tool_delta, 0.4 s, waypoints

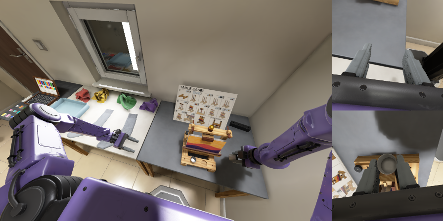R 385 634 193, -11 96 25, -21 23 -95, 34. L -206 711 291, 87 45 -19, -21 0 -98, 58. Base. Camera 788, 0 77 64, 100 0 0

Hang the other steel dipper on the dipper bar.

R476536502491491577490 L500500500500500500500 B500500500
